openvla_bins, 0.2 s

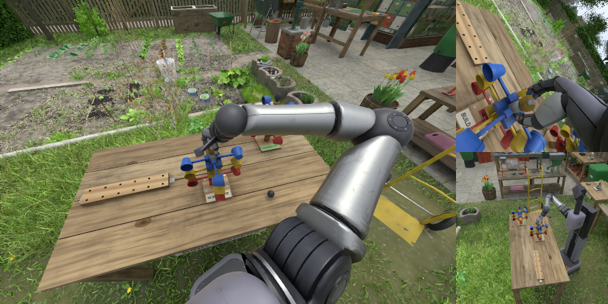R -53 -7 507, 1 66 75, -53 -63 56, 37, tips 13 14 104, 20 64 105, 6 64 105, -8 34 55. Base. Head -33 50. Camera 645, 0 -64 -77

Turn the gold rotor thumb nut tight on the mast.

129 128 128 128 76 66 115 128 128 128 128 128 128 128 128 128 128 128 128 128 128 128 128 128
